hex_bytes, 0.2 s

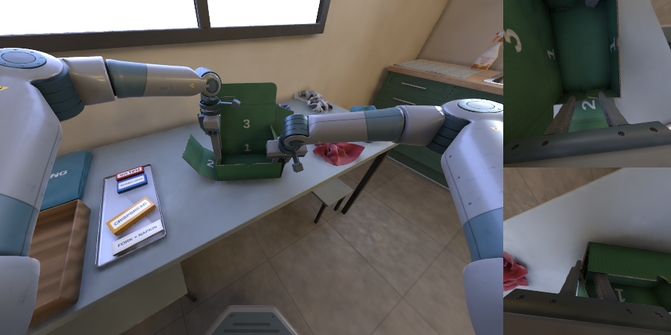R 111 460 521, -3 87 49, -100 0 -6, 29. L -134 414 542, 0 100 0, 10 0 -99, 57. Base. Head 0 43. Camera 505, 0 68 73, 100 0 0

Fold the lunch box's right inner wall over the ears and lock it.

7F17FD7F0803808800CE57FD8008058008008008B3800800800800800
